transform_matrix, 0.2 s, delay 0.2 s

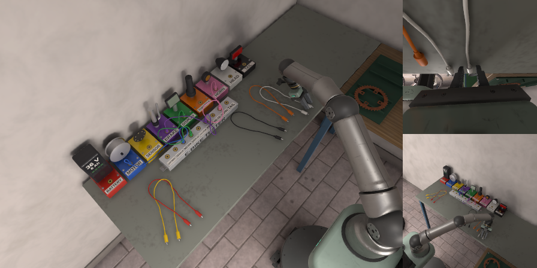R 515 -381 17, -61 -13 -78, 21 -98 0, 28. Camera 277 479 1117, 39 -32 -86, -72 -69 -7
matrix: 0.768 0.207 -0.606 0.515 0.160 -0.978 -0.131 -0.381 -0.620 0.004 -0.784 0.017; gripper: 0.028

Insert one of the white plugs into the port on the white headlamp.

matrix: 0.768 0.207 -0.606 0.515 0.160 -0.978 -0.132 -0.381 -0.620 0.004 -0.785 0.017; gripper: 0.000
